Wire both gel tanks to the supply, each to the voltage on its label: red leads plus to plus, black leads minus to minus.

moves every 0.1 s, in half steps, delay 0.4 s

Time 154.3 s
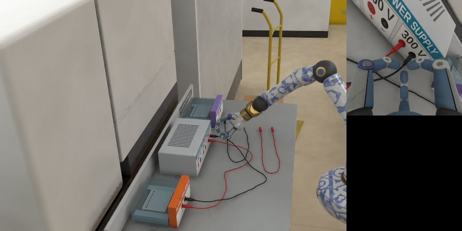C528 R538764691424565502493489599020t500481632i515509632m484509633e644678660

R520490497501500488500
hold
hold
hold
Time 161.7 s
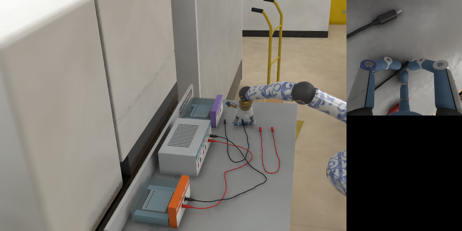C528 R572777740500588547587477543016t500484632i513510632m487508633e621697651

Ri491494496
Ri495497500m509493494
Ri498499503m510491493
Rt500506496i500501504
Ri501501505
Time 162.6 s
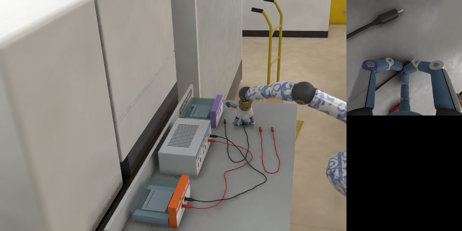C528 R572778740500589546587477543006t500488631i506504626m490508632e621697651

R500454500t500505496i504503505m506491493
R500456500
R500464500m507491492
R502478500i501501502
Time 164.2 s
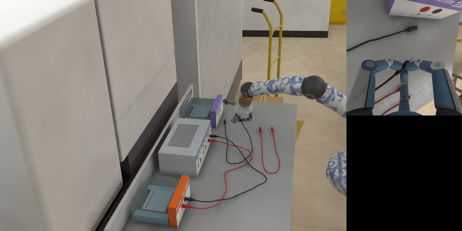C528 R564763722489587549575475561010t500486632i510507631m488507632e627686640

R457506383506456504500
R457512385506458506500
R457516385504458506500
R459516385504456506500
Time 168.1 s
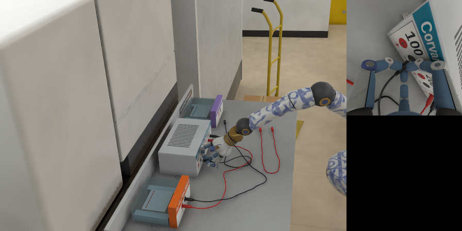C528 R517768644435574517486466593010t500486632i510508631m488506632e630686623

R494498502501500510500t499514490i495497498m517487483
R494498502503500510500t499514489m518487482
R492498503503500508500t499514489
Rt499514489m517487483
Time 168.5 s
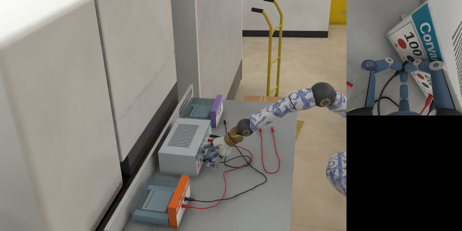C528 R516768644433572518487464593008t500486632i507506629m488506632e630686622

R496500502500500502500
Rt499514489i497498499m518486481
hold
Rt499514489i498498500
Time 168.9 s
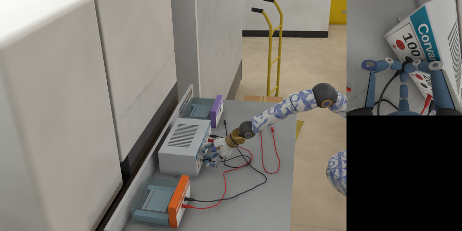C528 R515767644428567520490462592007t500486632i506505629m488506632e630686620

R498500500
Rt499511492m514489487
Rt500504497i499499500m505496496
R500502500t500499500i501500500m499500500
Rt500498500i501501500m499501500
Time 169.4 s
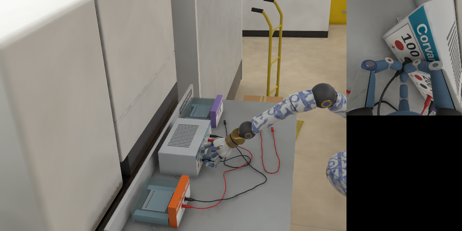C528 R515767644428566520490462592007t500486632i506505629m488506632e630686620

R500500500t500498500i502501500m498501500
R502500500t500498500i503502500m498501500
R508500499
R518504493502502506500
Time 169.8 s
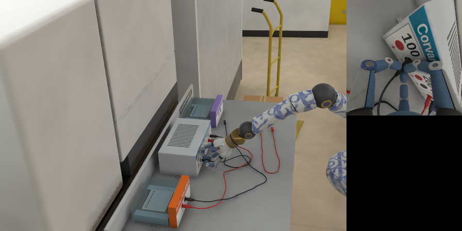C528 R515768644428566520490462592008t500485632i506505629m487506632e630686620

R529504492501504512500i503501502
R520502493i504501503
R506500498500502502500i504501503m500501500
Ri503501502
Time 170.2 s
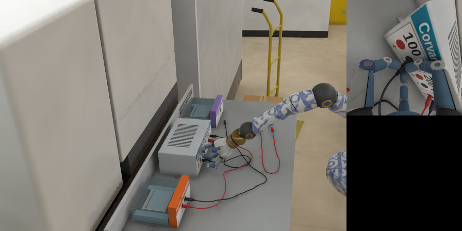C528 R516768644427566520490462592014t500483632i509507629m485507632e631686619

R500500498i502501501
Rt500503500i499499501m503499500
Rt500505500i497498501m504498500
R500498500m504498500
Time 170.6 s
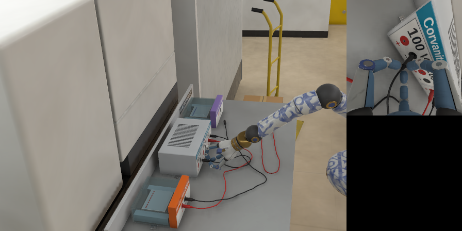C528 R519768643425562521494461592016t500483632i513508631m485508633e633685615

Rt500504500i496497500m504498500
R498498500t500504500i495497500m504498500
Rt500504500m505497500
R498500502t500504501i500500499m500500499
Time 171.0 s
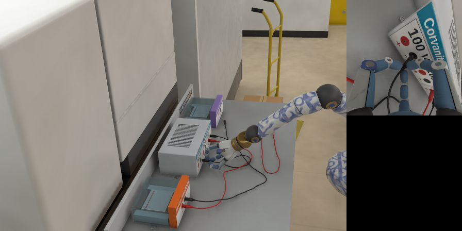C528 R519768643425562521494461592012t500486632i512507633m487507633e633685615

Rt500507495i490494492m511494491
R496500502t500515487i481489481m520488480
Rt500520480i475486473m527484470
R496500502t500521481
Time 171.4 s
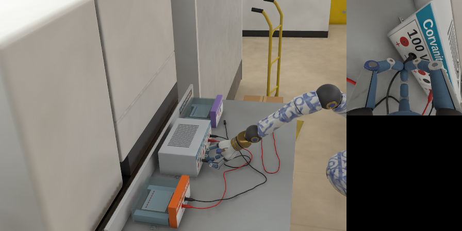C528 R519768643425562521494461592005t500489633i508505633m490506634e633685615

Ri479487477
Ri480487478
Rm527483470
hold
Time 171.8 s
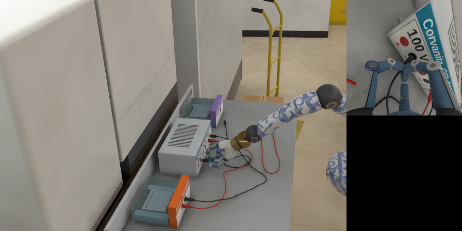C528 R519768643425562521494461592001t500491633i503503628m490506633e633685615

hold
R490496503
R486494505
R482494507
R480496507
R477496509
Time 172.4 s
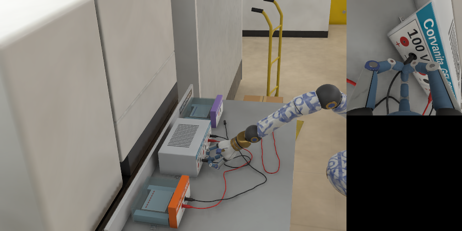C528 R519768643425562521494461592000t500491633i502503628m490506633e633685615

R479500509
R475500508
R473500508
R473500508i481488480m528484471
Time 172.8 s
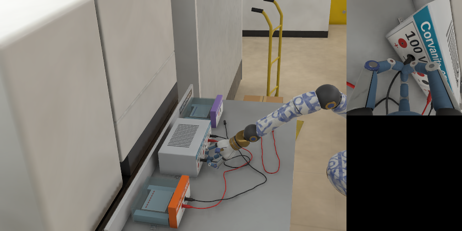C528 R518767643425563521494461592000t500490633i501502627m490506633e632686616

R473500508
hold
hold
R486500505t500520484i484490484m526486475
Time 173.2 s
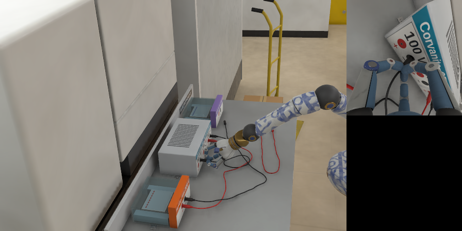C528 R517767643425563521493461592000t500489633i501501627m489506632e632686616

R498500504t500509492i496497495m515492488
R508494501500502500500t500496498i510506503m499501497
R518484497498502496500t500491500i516509505m493505500
R537468490497500484500
R553458491494502474500
R563460518490514469500
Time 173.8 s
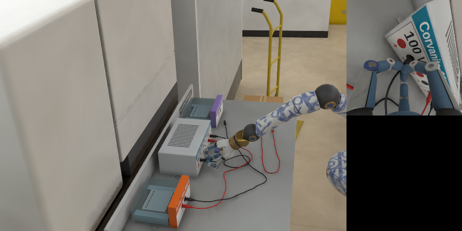C528 R517767644425563521493461592000t500489633i501501627m490505633e632685616

R565466554488528469500
R558478588491542477500
R549492609495552488500e496502504
R540498619496558494500
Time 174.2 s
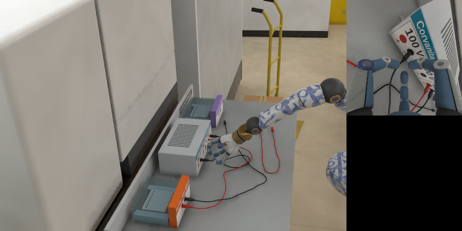C528 R525761642432571520491464593021t500481633i516509632m484510632e638678617

R538500623496558494500
R536502621496558494500
R534500618496560496500
R531500616496560496500
